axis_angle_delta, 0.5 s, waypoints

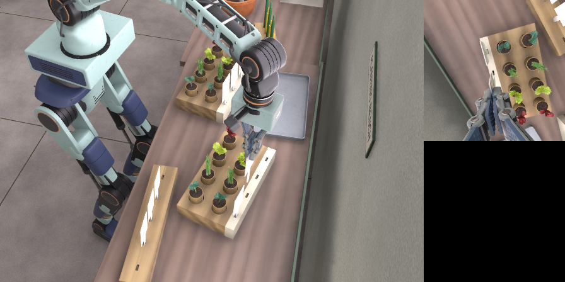R 644 -215 243, -1 0 -100, -100 6 1, 0. Camera 823 -858 1091, -25 58 -77, 92 40 0

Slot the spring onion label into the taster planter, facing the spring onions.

position: 0.2 0.1 -4.7; rotation: 0.04 -0.99 0.12 0.4; gripper: 0.1
